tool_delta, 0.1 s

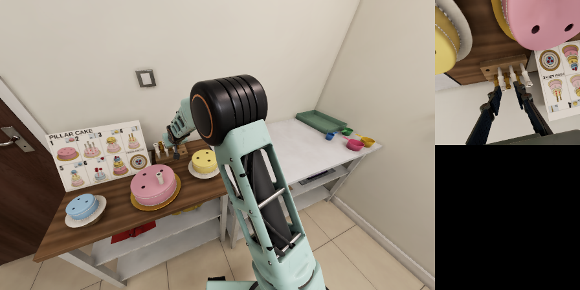R -249 473 633, -38 69 62, -86 -1 -51, 34. Base. Camera 650, 0 60 80, 100 0 0

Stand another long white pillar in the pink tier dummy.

R477485528508499507500 B500500500
